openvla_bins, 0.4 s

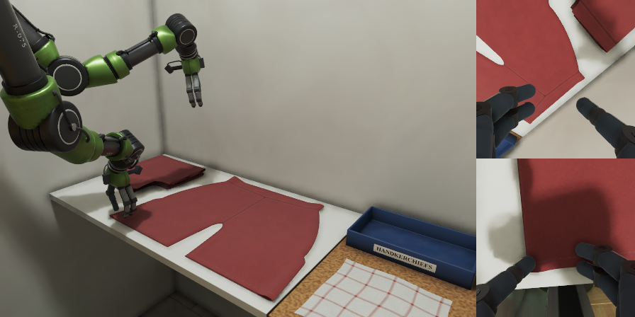R -370 161 1189, 1 94 34, 77 21 -60, 46, tips 0 -32 146, 12 31 146, -12 31 146. L -134 -194 1244, 14 93 33, 2 -34 94, 46, tips 0 32 146, 12 -31 147, -12 -31 147. Base. Camera 588, -1 -94 -34

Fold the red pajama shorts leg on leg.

129 135 130 128 128 128 93 128 128 128 128 128 128 128 128 128 128 128 128 128 128 128 93 128 128 128 128 128 128 128 128 128 128 128 128
